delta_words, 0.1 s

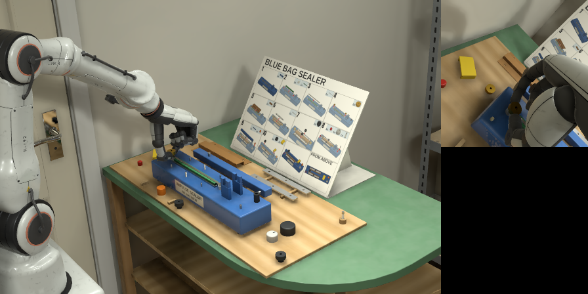R -181 882 1747, 1 100 1, 61 -2 79, 6, tips 19 47 155, 30 85 158, 9 63 99, -14 58 89, -31 58 79. Base. Camera 960, -2 44 90, 100 5 0

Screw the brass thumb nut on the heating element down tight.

R right 0 tipaway 0 close 6t508506497i497494496m500500499r500500500l501500500 B500500500
